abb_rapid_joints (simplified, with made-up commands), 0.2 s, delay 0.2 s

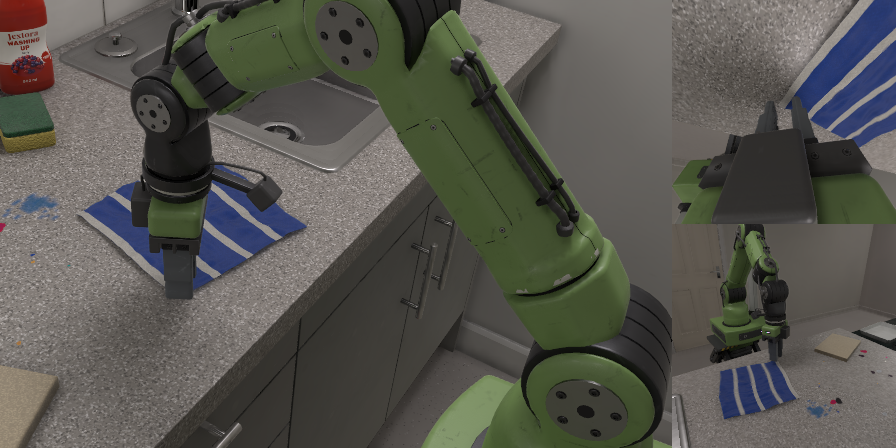R joints -1 37 -13 98 -11 44 -28, 446 -48 940, 0 0 -100, 45 -89 0, 24. Torso joints 210. Camera 59 527 1565, 28 -74 -62, -90 -42 10
MoveAbsJ [-0.8,37.4,-13.4,98.3,-11.3,44.2,-28.5], v10, fine, tool0;
g_MoveTo 23.6;
Set_torso [209.5];

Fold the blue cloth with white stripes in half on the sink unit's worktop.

MoveAbsJ [-0.7,38.8,-13.3,98.5,-11.5,43.0,-29.1], v30, fine, tool0;
